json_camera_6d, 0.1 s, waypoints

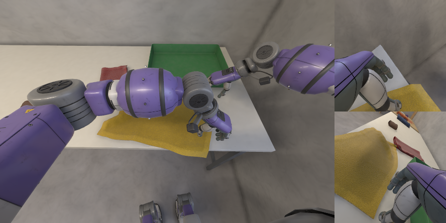R 209 -79 547, -6 55 83, -99 -16 4, 51, tips 15 14 124, 21 79 126, 4 80 126, -13 80 122. L 154 87 432, -7 56 83, -99 -15 1, 50, tips 15 -14 124, 21 -79 125, 4 -79 125, -13 -80 122. Base. Head -12 56. Camera 486, 0 -56 -83
{"right": {"position": [0.209, -0.079, 0.547], "rotation": [-0.150, 0.818, -0.556, -0.987, -0.158, 0.035], "gripper": 0.051, "thumb": [0.015, 0.014, 0.124], "index": [0.021, 0.079, 0.126], "middle": [0.004, 0.080, 0.126], "ring": [-0.013, 0.080, 0.122]}, "left": {"position": [0.154, 0.087, 0.432], "rotation": [-0.131, 0.818, -0.560, -0.989, -0.150, 0.012], "gripper": 0.050, "thumb": [0.015, -0.014, 0.124], "index": [0.021, -0.079, 0.125], "middle": [0.004, -0.079, 0.125], "ring": [-0.013, -0.080, 0.122]}, "base": [0.000, 0.000, 0.000], "head": [-0.209, 0.976]}

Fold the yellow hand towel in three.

{"right": {"position": [0.223, -0.070, 0.556], "rotation": [-0.151, 0.818, -0.556, -0.986, -0.161, 0.030], "gripper": 0.051, "thumb": [0.014, 0.013, 0.124], "index": [0.021, 0.079, 0.126], "middle": [0.003, 0.080, 0.126], "ring": [-0.013, 0.080, 0.122]}, "left": {"position": [0.186, 0.100, 0.440], "rotation": [-0.145, 0.818, -0.556, -0.987, -0.157, 0.026], "gripper": 0.051, "thumb": [0.015, -0.014, 0.124], "index": [0.021, -0.079, 0.125], "middle": [0.005, -0.079, 0.125], "ring": [-0.013, -0.080, 0.122]}, "base": [0.000, 0.000, 0.000], "head": [-0.220, 0.974]}
